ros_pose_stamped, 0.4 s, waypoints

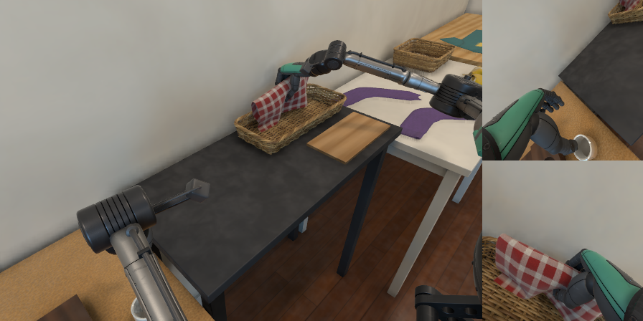R 651 -496 931, 28 -3 -96, 90 -34 28, 13, tips 15 26 125, 21 56 127, 4 52 126, -13 48 122, -28 65 109. L 675 194 949, 0 0 -100, -82 57 -1, 72, tips 15 -3 125, 21 -91 125, 4 -90 125, -12 -91 122, -28 -92 108. Base. Camera 378 420 1396, 33 -71 -61, -91 -41 -2
right_pose: {position: {x: 0.6513, y: -0.4960, z: 0.9313}, orientation: {x: 0.811, y: 0.566, z: 0.108, w: 0.095}}
right_gripper: {position: 0.0128}
right_thumb: {thumb_x: 0.0146, thumb_y: 0.0260, thumb_z: 0.1246}
right_index: {index_x: 0.0211, index_y: 0.0556, index_z: 0.1266}
right_middle: {middle_x: 0.0038, middle_y: 0.0519, middle_z: 0.1256}
right_ring: {ring_x: -0.0126, ring_y: 0.0481, ring_z: 0.1222}
right_little: {little_x: -0.0280, little_y: 0.0651, little_z: 0.1088}
left_pose: {position: {x: 0.6754, y: 0.1943, z: 0.9486}, orientation: {x: -0.464, y: 0.886, z: -0.003, w: 0.001}}
left_gripper: {position: 0.0722}
left_thumb: {thumb_x: 0.0152, thumb_y: -0.0031, thumb_z: 0.1246}
left_index: {index_x: 0.0207, index_y: -0.0905, index_z: 0.1254}
left_middle: {middle_x: 0.0040, middle_y: -0.0901, middle_z: 0.1253}
left_ring: {ring_x: -0.0124, ring_y: -0.0908, ring_z: 0.1218}
left_little: {little_x: -0.0280, little_y: -0.0922, little_z: 0.1081}
base: {forward: 0.0000, left: 0.0000, turn_left: 0.000}

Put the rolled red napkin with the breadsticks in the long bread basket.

right_pose: {position: {x: 0.6289, y: -0.4868, z: 0.9032}, orientation: {x: 0.815, y: 0.572, z: 0.078, w: 0.048}}
right_gripper: {position: 0.0000}
right_thumb: {thumb_x: 0.0146, thumb_y: 0.0301, thumb_z: 0.1239}
right_index: {index_x: 0.0206, index_y: 0.0512, index_z: 0.1253}
right_middle: {middle_x: 0.0037, middle_y: 0.0527, middle_z: 0.1256}
right_ring: {ring_x: -0.0124, ring_y: 0.0472, ring_z: 0.1219}
right_little: {little_x: -0.0279, little_y: 0.0651, little_z: 0.1087}
left_pose: {position: {x: 0.6753, y: 0.1943, z: 0.9488}, orientation: {x: -0.464, y: 0.886, z: -0.003, w: 0.001}}
left_gripper: {position: 0.0719}
left_thumb: {thumb_x: 0.0153, thumb_y: -0.0027, thumb_z: 0.1246}
left_index: {index_x: 0.0206, index_y: -0.0907, index_z: 0.1251}
left_middle: {middle_x: 0.0040, middle_y: -0.0902, middle_z: 0.1252}
left_ring: {ring_x: -0.0123, ring_y: -0.0909, ring_z: 0.1218}
left_little: {little_x: -0.0279, little_y: -0.0926, little_z: 0.1085}
base: {forward: 0.0001, left: 0.0000, turn_left: 0.000}
